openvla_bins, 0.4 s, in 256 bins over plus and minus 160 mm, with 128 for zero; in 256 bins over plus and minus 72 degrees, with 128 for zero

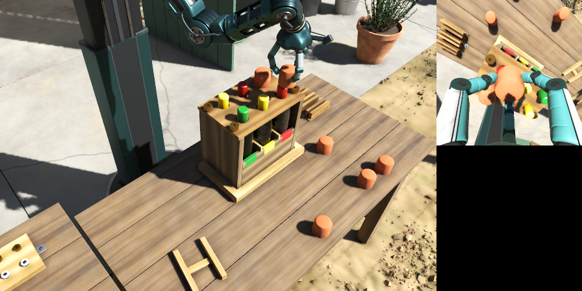R 213 -223 1125, 0 71 71, -71 50 -50, 49, tips 0 -32 152, 29 17 152, -29 17 152. Base. Camera 1037, 0 -70 -72

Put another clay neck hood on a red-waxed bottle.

123 122 143 129 131 131 60 128 128 128 128 128 128 128 128 128 128 128 128
